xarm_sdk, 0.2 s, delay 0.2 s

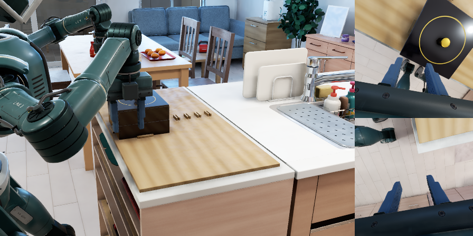R 320 -298 230, 0 1 -100, 100 1 0, 50. L 390 247 221, 14 3 -99, 28 -96 1, 45. Base. Camera 131 -1154 590, 32 87 -37, 94 -34 0
right.set_servo_cartesian([320.2, -298.4, 230.4, 179.8, -0.4, 90.5])
right.set_gripper_position(383)
left.set_servo_cartesian([389.7, 247.2, 221.0, 179.2, -8.4, 16.2])
left.set_gripper_position(345)
base.move(0.0, 0.0, 0.0)

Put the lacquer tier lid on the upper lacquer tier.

right.set_servo_cartesian([320.1, -298.5, 230.5, 179.8, -0.3, 90.5])
left.set_servo_cartesian([323.3, 299.0, 231.2, 179.3, -0.1, 16.1])
base.move(0.0, -0.1, 0.0)
